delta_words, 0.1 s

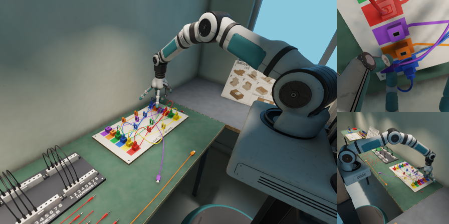R -24 523 969, 1 100 -1, -93 1 37, 82, tips 0 -13 148, 111 -36 130, 69 95 129, -11 12 148, -112 -36 129. Base. Camera 1367, 4 54 84, 100 -7 0

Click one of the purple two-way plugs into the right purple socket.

R down 22 tipaway 0 close 15t500505498i500501500m500500500r504492496l500500500
